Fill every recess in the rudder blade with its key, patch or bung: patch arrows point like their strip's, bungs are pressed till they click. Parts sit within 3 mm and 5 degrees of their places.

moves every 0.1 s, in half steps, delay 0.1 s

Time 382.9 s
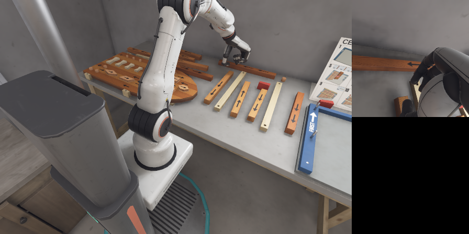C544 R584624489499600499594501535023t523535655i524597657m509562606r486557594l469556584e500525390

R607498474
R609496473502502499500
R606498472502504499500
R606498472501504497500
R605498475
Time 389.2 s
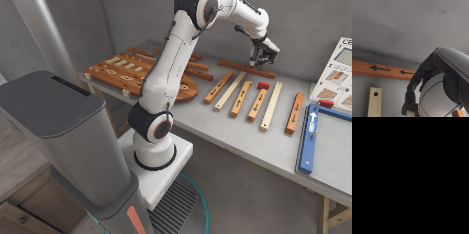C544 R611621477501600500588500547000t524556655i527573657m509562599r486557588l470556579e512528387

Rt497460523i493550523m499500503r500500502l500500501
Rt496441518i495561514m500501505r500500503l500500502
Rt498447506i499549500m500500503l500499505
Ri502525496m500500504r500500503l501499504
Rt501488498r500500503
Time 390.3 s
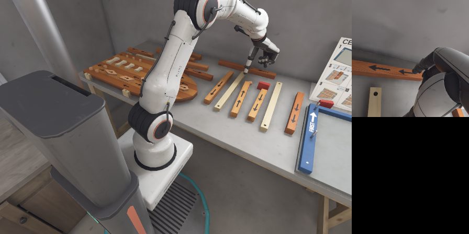C544 R610621476500600499589500546085t522496677i522642678m508562605r486557593l470555584e512528387

R490496485502524499500t500511500i500490500
R489498483500528500500t500514500i500489500
R489500483498528501500t500513500i500489500
R487500484498528501500t500511500i500490500
R488498482498530501500t500510500i500489500
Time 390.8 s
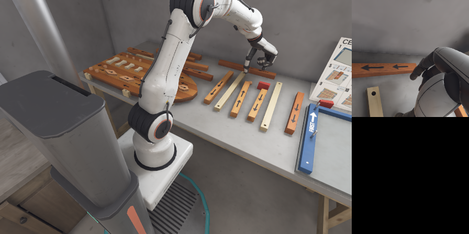C544 R608620473500600501597499525055t522515676i522621678m508562605r486557594l470555584e509526387

R488500482497530499500t500509500i500489500
R487500484497528499500t500509500i500488500
R489500483498528501500t500509500i500488500
R489498483498528501500t500509500i500488500
R488498482498528501500t500509500i500494500
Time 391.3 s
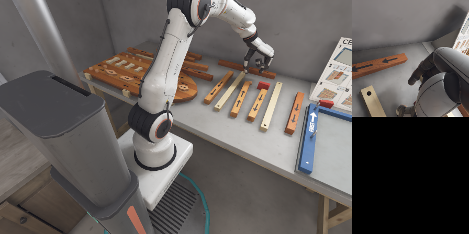C544 R605620468500600500600500497032t522530677i522603678m508562605r486557594l470555584e507526388

R489500483500526500500t500503500i499495499
R490500485500524500500t500503500
R492500488498518501500t500501499i500495499r500500499
R496500493498510501500t500499500i500501500r500501500
R498500497498504501500t500501500i500499500
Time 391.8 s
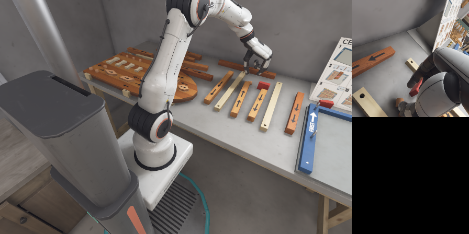C544 R603620465501600501597499475020t522537677i522595678m509562605r486557594l470555584e507527390

R497498499498502501500t500507499i500494499m500500498r500501498l500501498
R497498499t501513497i501488497m500500495r500500496l501500496
Rt499499500i499502500m500500501r500500501l500500501
Ri499506502
Rt499493502i499507502
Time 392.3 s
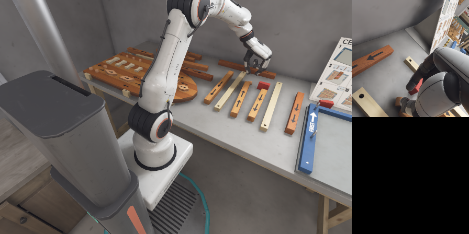C544 R602620464500600500596500472008t522546675i523588676m509562602r486557591l470555582e507528391

R501498497
hold
R501498497
hold
hold
hold
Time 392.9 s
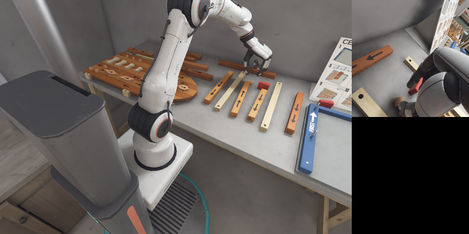C544 R603620464500600500596500472019t521539677i522595678m509562605r486558594l470555585e507528390

R498502497m499500500
R497506495
R497508495
R497510495i501500500
R498510497
R498508497
